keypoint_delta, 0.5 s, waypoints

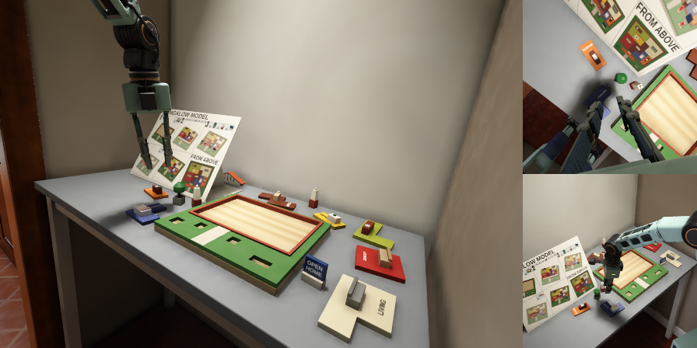R -253 138 605, 9 99 14, 90 -14 41, 32. Base. Camera 283, 2 24 97, 100 -10 0

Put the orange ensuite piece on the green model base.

R463572626492496452473510481
